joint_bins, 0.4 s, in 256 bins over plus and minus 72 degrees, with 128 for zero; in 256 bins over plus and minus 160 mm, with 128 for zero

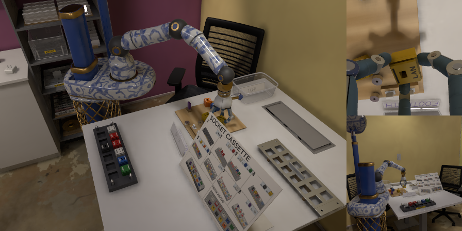R joints -2 65 -41 67 43 61 56, 625 -187 90, 1 0 -100, -11 -99 0, 42, tips 0 -30 146, 25 14 146, -26 15 146. Torso joints 525. Base. Camera 578 -1228 962, -15 75 -64, 98 18 -2

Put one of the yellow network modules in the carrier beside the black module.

124 108 120 165 129 119 133 50 128 128 128 128 128 128 128 128 128 128 128 128 128
